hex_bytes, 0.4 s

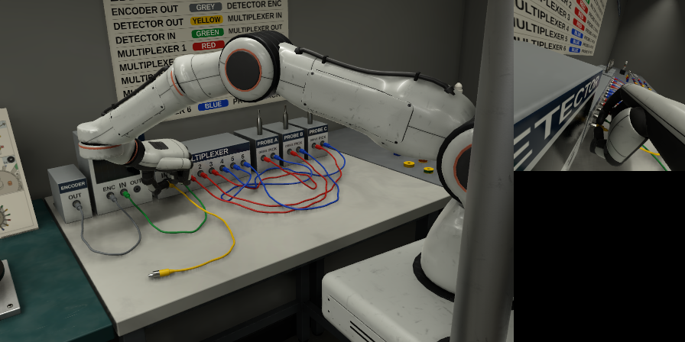R -241 442 1139, 0 90 44, 79 -27 56, 0, tips 24 51 155, 27 77 157, 9 64 90, -14 61 80, -31 59 73. Base. Camera 482, -2 34 94, 100 4 0

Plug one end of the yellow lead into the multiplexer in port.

8637FC824800800800FFF7FC8117FF8008008008008007EF800800800800800800800800800
